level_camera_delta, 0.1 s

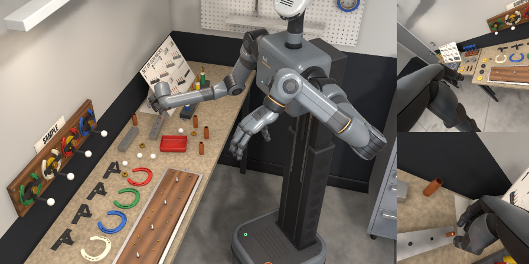R -250 1372 1899, 17 98 13, -58 -1 81, 19, tips 17 29 123, 25 64 124, 6 64 125, -13 41 66. L 131 887 1043, 0 100 0, 90 0 44, 96, tips 17 13 122, 29 -106 123, 6 -107 125, -18 -107 121. Base. Camera 2318, -2 63 78, 100 3 0

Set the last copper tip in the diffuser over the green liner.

R500519500500500500501t500500500i500500500m500501500r500501499 L500500500 B500500500
